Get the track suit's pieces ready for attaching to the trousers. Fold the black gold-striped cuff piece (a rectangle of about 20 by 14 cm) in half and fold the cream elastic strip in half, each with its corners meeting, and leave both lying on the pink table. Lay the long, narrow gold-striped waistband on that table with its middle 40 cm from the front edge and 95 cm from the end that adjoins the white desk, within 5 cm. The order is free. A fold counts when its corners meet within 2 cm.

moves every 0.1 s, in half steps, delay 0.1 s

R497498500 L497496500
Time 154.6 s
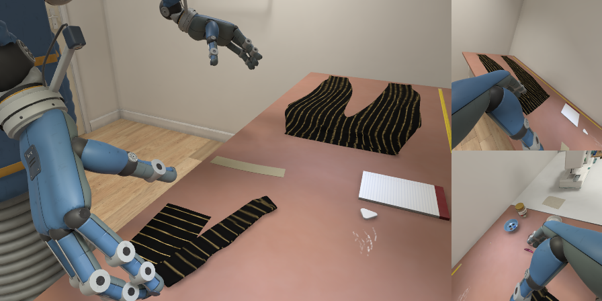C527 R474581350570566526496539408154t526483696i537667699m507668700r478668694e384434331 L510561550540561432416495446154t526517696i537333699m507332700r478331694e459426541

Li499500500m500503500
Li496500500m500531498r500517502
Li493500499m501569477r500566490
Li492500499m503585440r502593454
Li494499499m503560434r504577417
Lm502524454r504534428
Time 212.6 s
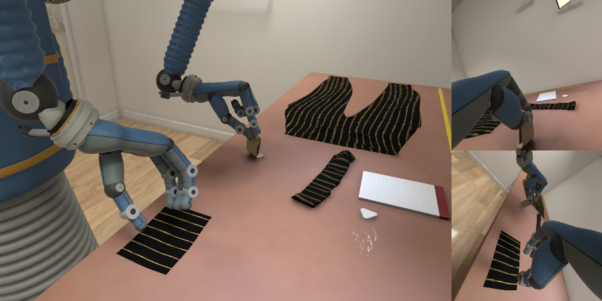C527 R465604389530593476570496571058t527533698i537617700m507617699r478617694e402437378 L522601484556576466419559497000t525441698i531417700m511428601r481431590e482476545

L531506531470516509500t502491498i502510497
L535506535467516509500t502492498i501509497
L534508537467516509500i501508497r500500501
L533506535469514507500t502493498m500500501
L526504528473512506500i501507498m500501502r500501502
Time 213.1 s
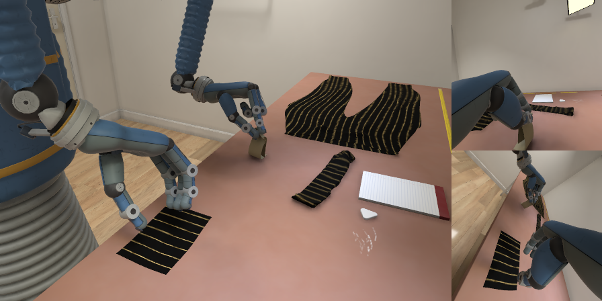C527 R465604389530593476570496571058t527533698i537617700m507617699r478617694e402437377 L527603488548570448416554495000t525443699i531418700m511428601r481431590e478476556

L518502522480508505500m500501503r500501502
L509500513r500501502
Lm500500502
Li501506498r500501501
Lm500500502r500500501
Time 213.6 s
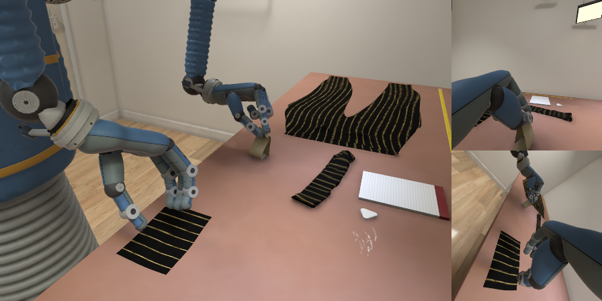C527 R465604389530593476570496571058t527533698i537617700m507617699r478617694e402437377 L531603492543564436414550493000t525443698i531418700m511429604r481432593e476479562

Lr500500501
Lr500500501
hold
hold
hold
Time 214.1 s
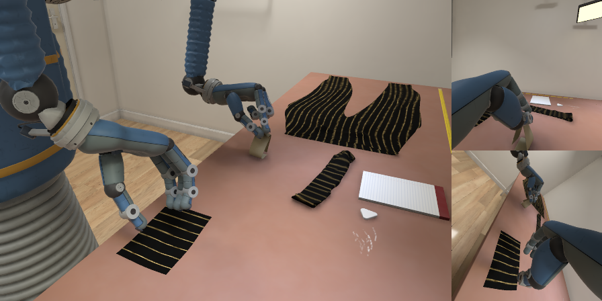C527 R465604389530593476570496571058t527533698i537617700m507617699r478617694e402437377 L531603492543564436414550493000t525444699i531418700m511429606r481433594e476479562

L499494499
Lr500500501
hold
hold
hold
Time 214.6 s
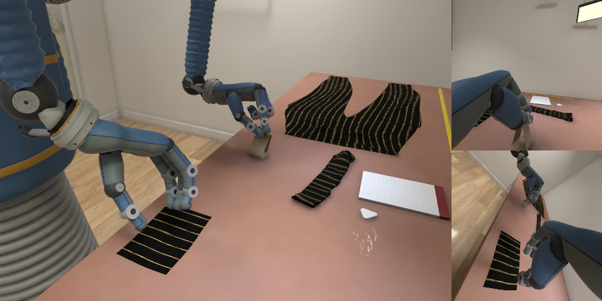C527 R465604389530593476570496571058t527533698i537617700m507617699r478617694e402437377 L531603492543564436414550493000t525444699i531419700m511429606r481433595e476479562

hold
hold
hold
hold
hold
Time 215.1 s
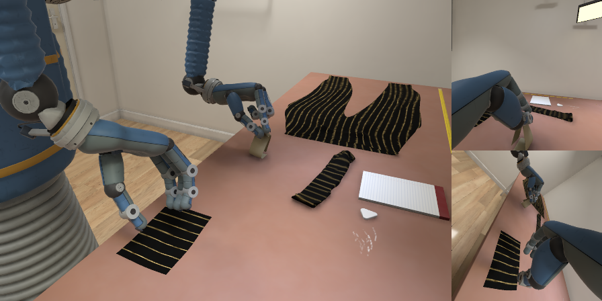C527 R465604389530593476570496571058t527533698i537617700m507617699r478617694e402437377 L531603492543564436414550493000t525444699i531419700m511429606r481433595e476479562

hold
hold
hold
hold
hold
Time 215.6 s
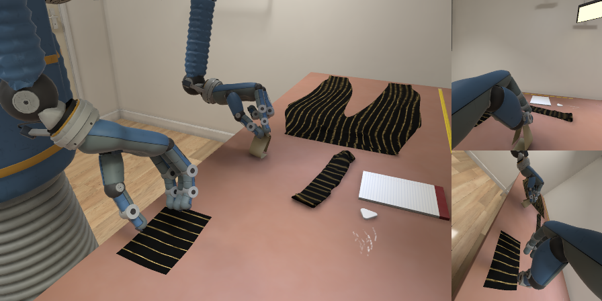C527 R465604389530593476570496571058t527533698i537617700m507617699r478617694e402437377 L531603492543564436414550493000t525444699i531419700m511429606r481433595e476479562

hold
hold
hold
hold
hold
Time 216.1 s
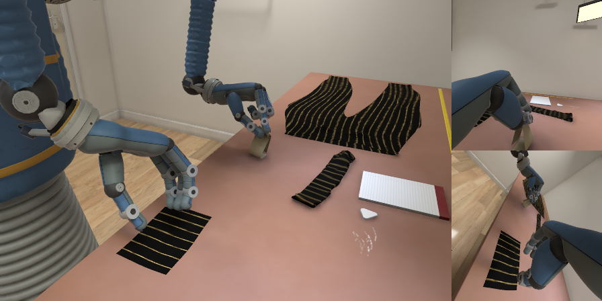C527 R465604389530593476570496571058t527533698i537617700m507617699r478617694e402437377 L531603492543564436414550493000t525444699i531418700m511429606r481433595e476479562

hold
hold
hold
hold
hold
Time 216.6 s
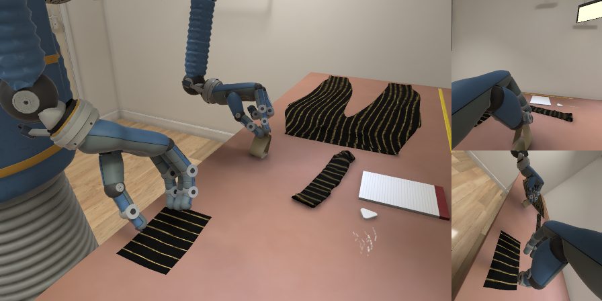C527 R465604389530593476570496571058t527533698i537617700m507617699r478617694e402437377 L531603492543564436414550493000t525444699i531418700m511429606r481433595e476479562

hold
hold
hold
hold
hold
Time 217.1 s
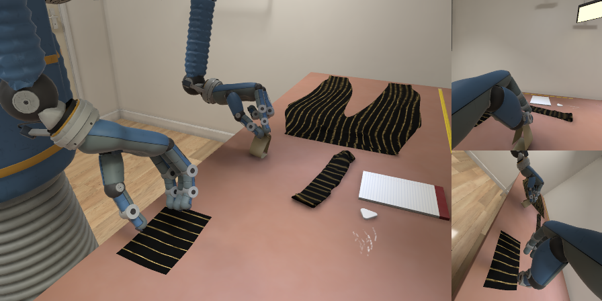C527 R465604389530593476570496571058t527533698i537617700m507617699r478617694e402437377 L531603492543564436414550493000t525444699i531418700m511429606r481433595e476479562

hold
hold
hold
hold
hold
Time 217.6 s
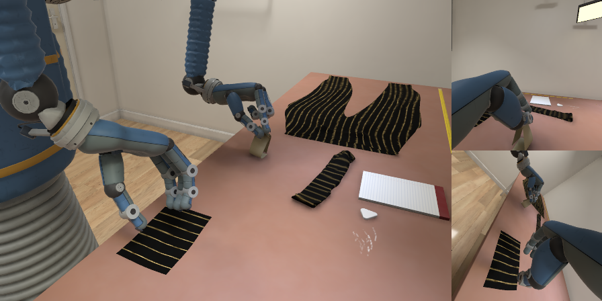C527 R465604389530593476570496571058t527533698i537617700m507617699r478617694e402437377 L531603492543564436414550493000t525444699i531418700m511429606r481433595e476479562

hold
L496504496
L495514491
L491522487499500501500
L486526485496500504500
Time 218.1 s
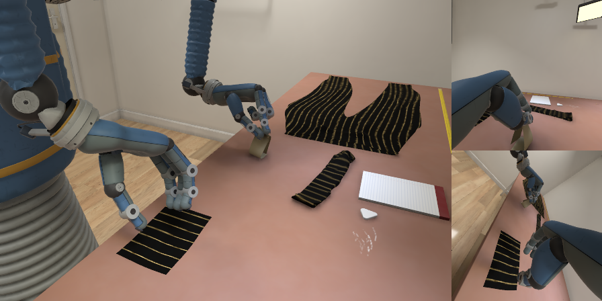C527 R465604389530593476570496571058t527533698i537617700m507617699r478617694e402437377 L531604491543564436414550493000t525444699i531418700m511429606r481433595e476479562

L479526484494500505500
L477524484493500507500
L474524483490498510500
L475522485485498511500
L474524486483496513500
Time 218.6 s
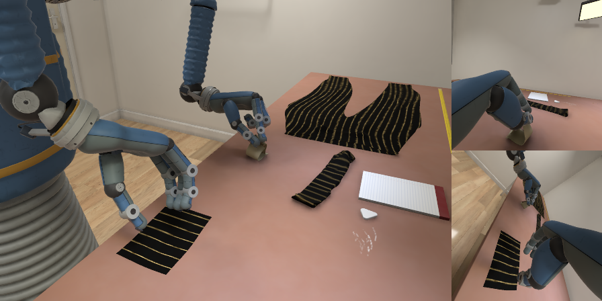C527 R465604389530593476570496571058t527533698i537617700m507617699r478617694e402437377 L528609488541563434412547490000t525444699i531418700m511429606r481433595e477485560

L474524489480496516500
L474526489478496518500
L474526489478494518500
L475526491478494518500
L475524491478494518500
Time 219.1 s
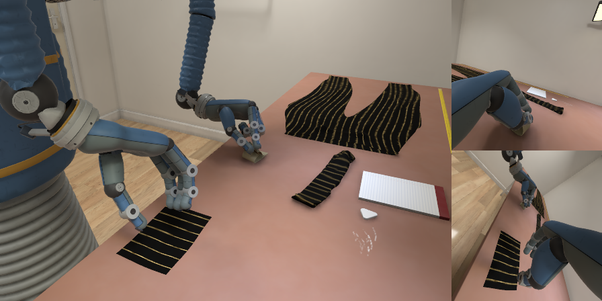C527 R465604389530593476570496571058t527533698i537617700m507617699r478617694e402437377 L523615485537557427408535481000t525444699i531418700m511429606r481433595e477492562

L479520492481496518500
L482516492484498515500
L487510495490498510500
hold
hold
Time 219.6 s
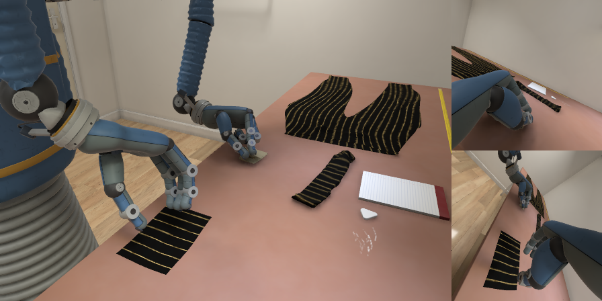C527 R465604389530593476570496571058t527533698i537617700m507617699r478617694e402437377 L520619484534552421406524475000t525444699i531418700m511429606r481433595e477498563

hold
hold
hold
hold
L497498500
hold
hold
L497496500
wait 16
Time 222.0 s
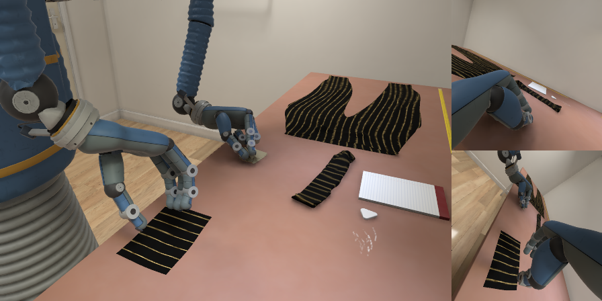C527 R465604389530593476570496571058t527533698i537617700m507617699r478617694e402437377 L519619484534552421406524475000t525444699i531418700m511429606r481433595e477498563

hold
hold
hold
hold
hold
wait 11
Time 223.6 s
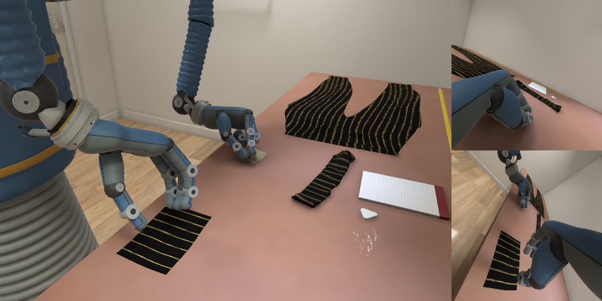C527 R465604389530593476570496571058t527533698i537617700m507617699r478617694e402437377 L519619484534552421406524475000t525444699i531418700m511429606r481433595e477498563

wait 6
L497494500t502493498i501504499m500500501
L497492500t502501499i499492501m500501505r501502504
Lt501512500i497479501m500500509r500502508
L497490500t501517500i496473501m500499510r500502511
L497490500i497478499m500500508
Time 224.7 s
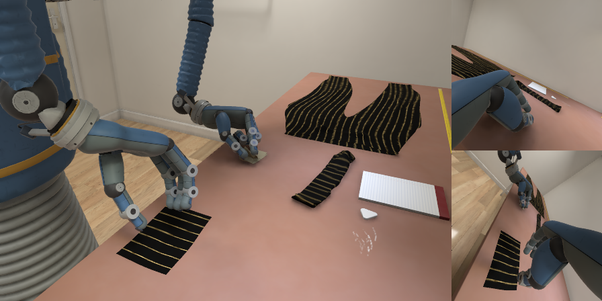C527 R465604389530593476570496571058t527533698i537617700m507617699r478617694e402437377 L519619484534552421406524475006t526450698i529407702m511429613r481435601e477498563

L497488500i499488499m500500503
L499486499m500501502
L499482499
L499468499
L497452503
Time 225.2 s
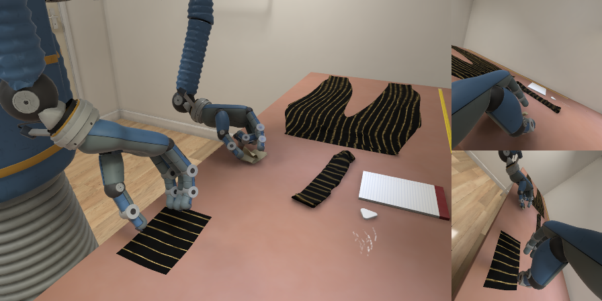C527 R465604389530593476570496571058t527533698i537617700m507617699r478617694e402437377 L519617484534552421406523475025t526461698i528390700m511430620r481435607e476497564

L497442508501500499500
L497438514506500497500
L496442523516502494500
L495446530526502490500e485432514
R498500504500498506500e502504479 L494448541536504486500e487422504
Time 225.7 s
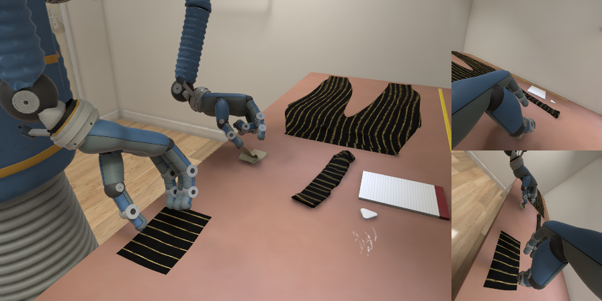C527 R465604389529593476570496571058t527533698i537617700m507617699r478617694e402437377 L519608486534555424406526476025t526461698i528390700m511430620r481435607e474487568

R500502508500494511500e498504453 L493448548543504485500e489416494
R502506514502488523500 L492450553546504482500e492412483
R504510519503484533500e489520379 L492450556546504482500e496412469
R503512521504480540500 L494450558547502481500e499416460
R506514521504478543500 L494450558547502481500
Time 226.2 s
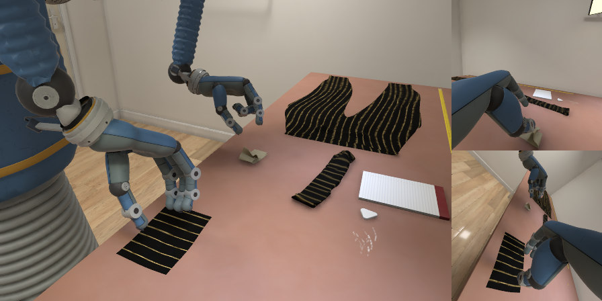C527 R464606392519596478566504575058t527533698i537617700m507617699r478617694e401437369 L518600497539570440409540488025t526461698i528390700m511430620r481435607e471471567

R508518520510476537500 L494452558547502483500
R506526516516476529500 L492454556547502483500
R507538510526476517500e465702271 L492456556545502483500
R504548504534476507500e453722293 L492456551542502483500
R501548501535480500500e448708332 L493464545536502486500
